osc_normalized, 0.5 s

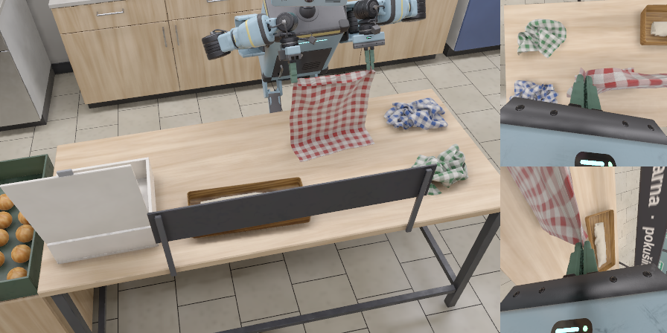R 555 -171 351, 53 1 -85, 85 -1 53, 3. L 562 122 366, 52 0 -85, -22 -96 -14, 2. Base. Camera 1966 -582 1386, -69 11 -71, 19 98 -3

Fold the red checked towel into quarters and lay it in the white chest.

[0.295, -0.002, 0.398, -0.004, -0.148, 0.001, 0.89, 0.294, 0.005, 0.397, -0.010, -0.140, 0.002, 1.00, 0.000, 0.000, 0.000]
